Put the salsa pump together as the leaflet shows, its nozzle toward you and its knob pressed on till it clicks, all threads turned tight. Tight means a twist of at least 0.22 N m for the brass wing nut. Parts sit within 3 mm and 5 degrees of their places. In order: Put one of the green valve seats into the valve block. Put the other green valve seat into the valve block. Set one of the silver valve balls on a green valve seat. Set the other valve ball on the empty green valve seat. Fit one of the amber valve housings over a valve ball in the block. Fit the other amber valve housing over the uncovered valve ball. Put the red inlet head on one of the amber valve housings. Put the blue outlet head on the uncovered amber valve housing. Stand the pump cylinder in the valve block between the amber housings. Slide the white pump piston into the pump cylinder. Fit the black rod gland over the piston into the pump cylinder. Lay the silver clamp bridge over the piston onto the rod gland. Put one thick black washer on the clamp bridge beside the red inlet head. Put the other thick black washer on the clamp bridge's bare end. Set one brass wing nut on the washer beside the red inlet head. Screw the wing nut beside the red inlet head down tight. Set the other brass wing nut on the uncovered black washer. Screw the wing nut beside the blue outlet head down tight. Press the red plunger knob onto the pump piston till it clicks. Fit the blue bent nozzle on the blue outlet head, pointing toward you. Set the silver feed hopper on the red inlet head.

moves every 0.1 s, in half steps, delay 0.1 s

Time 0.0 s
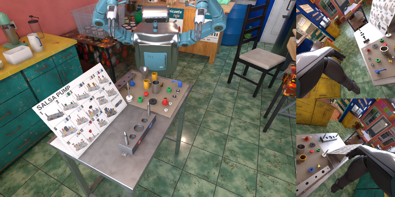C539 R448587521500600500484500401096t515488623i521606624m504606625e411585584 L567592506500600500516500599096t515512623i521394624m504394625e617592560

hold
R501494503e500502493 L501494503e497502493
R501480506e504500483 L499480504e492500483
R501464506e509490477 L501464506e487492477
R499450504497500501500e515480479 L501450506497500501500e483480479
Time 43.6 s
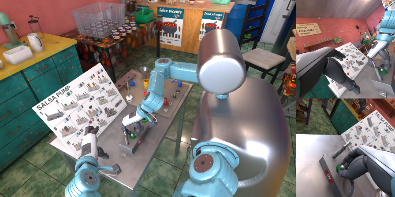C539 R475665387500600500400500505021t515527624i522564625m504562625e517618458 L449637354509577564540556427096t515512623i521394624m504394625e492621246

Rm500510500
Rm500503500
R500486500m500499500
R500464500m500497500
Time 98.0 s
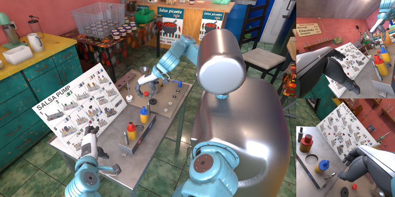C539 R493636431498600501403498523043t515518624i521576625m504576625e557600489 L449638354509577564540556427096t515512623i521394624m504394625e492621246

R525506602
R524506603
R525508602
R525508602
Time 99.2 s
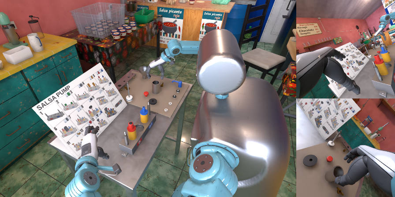C539 R507651486501600500403501523064t515507624i521586625m504586625e602610491 L449637354509577564540556427096t515512623i521394624m504394625e492621246

R500514500
hold
hold
hold
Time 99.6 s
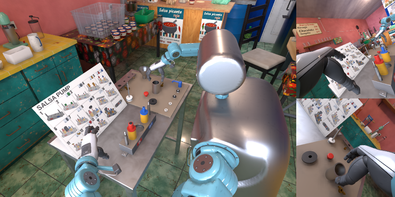C539 R507654487500600500403500523064t515507624i521586625m504586625e603610491 L449637354509577564540556427096t515512623i521394624m504394625e492621246

hold
R498514499
R501528498
R501538498
R500538500t501505500i500496500m500497500
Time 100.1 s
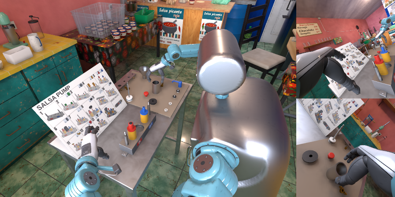C539 R507658487500600500403500523064t515507624i521586625m504586625e603611491 L449637354509577564540556427096t515512623i521394624m504394625e492621246

R500532500t501510500i500490500m500492500
R500522500t500514500i500487500m500488500
Rt500511500i500489500m500488500
Rt500505500i499498500m500499500
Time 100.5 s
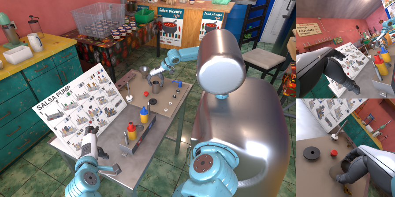C539 R507664487500600500403500523045t515517624i522576625m504577625e603611491 L449637354509577564540556427096t515512623i521394624m504394625e492621246

Rt501514498i499493499m501499499
Rt502524495i499487498m501496498
Rt502525494i500486497m501494498
Rt502526493i500482496m500490498
Rt502526494i499482496
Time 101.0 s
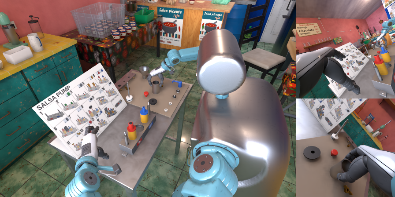C539 R507664487500600500403500523043t515519624i522576625m504577625e603611491 L449637354509577564540556427096t515512623i521394624m504394625e492621246

hold
R500498500
R499478497
R498454492
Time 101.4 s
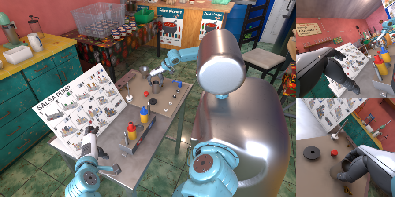C539 R507663486501600500403501523042t515519624i521575625m504576625e603611491 L449638354509577564540556427096t515512623i521394624m504394625e492621246

R489434466
R481426436
R473430416e447488514
R471438408e432478514
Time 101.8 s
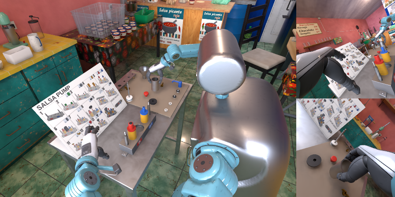C539 R505650477500600500403500523042t515519624i521575625m504576625e596610492 L449637354509577564540556427096t515512623i521394624m504394625e492621246

R472442403e424474511
R472444403e413474506
R470446402
R470446402
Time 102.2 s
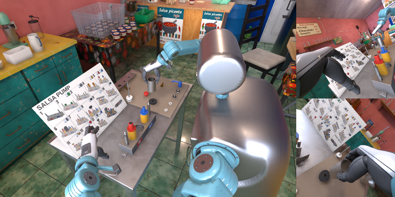C539 R499638457500600500403500523042t515519624i521575625m504576625e578604494 L449637354509577563540556427096t515512623i521394624m504394625e492620246

R472446403
R472444403e397450471
R472444403e401444461
R472444403e402446448
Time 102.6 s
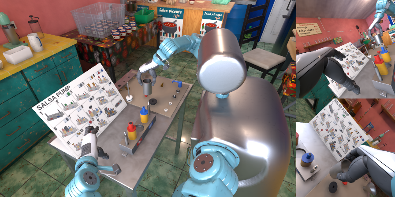C539 R493627436500600500403500523042t515519624i521575625m504576625e555594487 L449638355509577563540556427096t515512623i521394624m504394625e492621246

R472444403e411442439
R472444403499500502500
R472444403
R472452406
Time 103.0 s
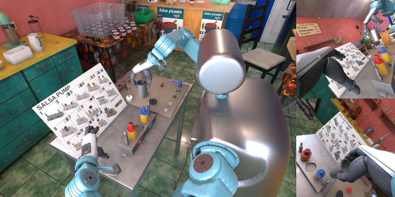C539 R487615416500600500403500523042t515519624i521575625m504576625e538582473 L449637354509577563540556427096t515512623i521394624m504394625e492621246

R478494422
R483544443
R490584469
R495604487e477544501
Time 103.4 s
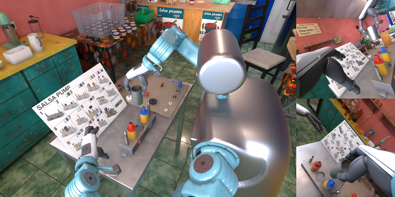C539 R482618401500600500403500523042t515519624i521575625m504576625e528583464 L449637354509577564540556427096t515512623i521394624m504394625e492621246

R501612496e484550509
R501610498500500500500e484554506
R500600500e485552504
R500582500e489544502
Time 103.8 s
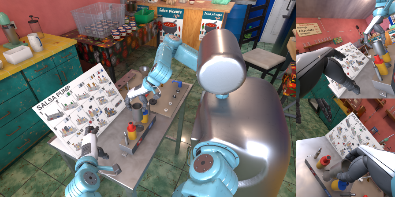C539 R482642400500600500403500523042t515519624i521575625m504576625e524594465 L449637354509577564540556427096t515512623i521394624m504394625e492621246

R501558498
R501534498
R500516500
Rt501526493
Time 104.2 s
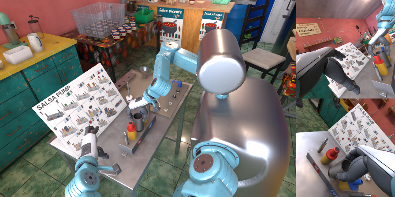C539 R482653399500600500403500523042t515519624i521575625m504576625e523599465 L449637354509577564540556427096t515512623i521394624m504394625e492621246

hold
hold
hold
hold
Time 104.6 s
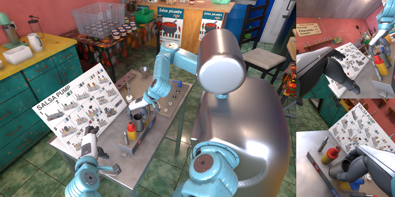C539 R482653399500600500403500523042t515519624i521575625m504576625e523599465 L449637354509577564540556427096t515512623i521394624m504394625e492621246

R500500500
R500502500
R500506500
R501508498
R503510499
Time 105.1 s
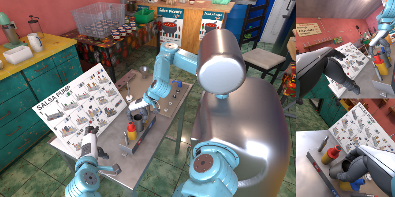C539 R482654399500600500403500523042t515519624i521575625m504576625e523600465 L449637354509577564540556427096t515512623i521394624m504394625e492621246

R500498500
hold
hold
hold
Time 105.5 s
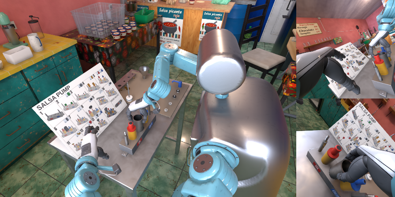C539 R482654399500600500403500523042t515519624i521575625m504576625e523600465 L449637354509577564540556427096t515512623i521394624m504394625e492621246

hold
R502498501
hold
hold
R499500497
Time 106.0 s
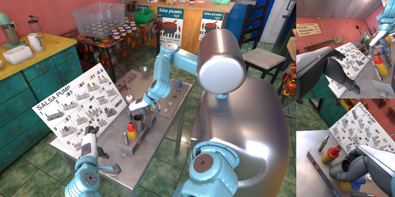C539 R482654399500600500403500523042t515519624i521575625m504576625e523600465 L449637354509577564540556427096t515512623i521394624m504394625e492621246

R502502497
R504502498
R506500502
R504500505
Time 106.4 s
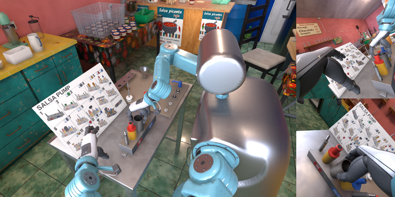C539 R482655399500600500403500523042t515519624i521575625m504576625e523601465 L449637354509577564540556427096t515512623i521394624m504394625e492621246

R501502506
R498502506
R495500504
R493498500
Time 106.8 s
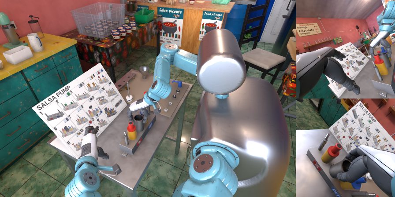C539 R482656400500600500403500523042t515519624i521575625m504576625e523601466 L449637354509577564540556427096t515512623i521394624m504394625e492621246

R493500495
R495500494
R499500494
R503500495
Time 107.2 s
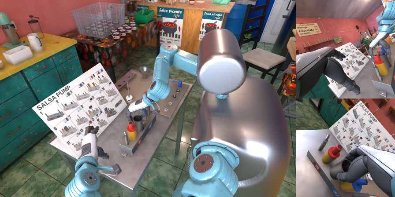C539 R481656399500600500403500523042t515518624i521575625m504576625e522601465 L449637354509577564540556427096t515512623i521394624m504394625e492621246

R505500496
R507500500
R503500502
R499500504
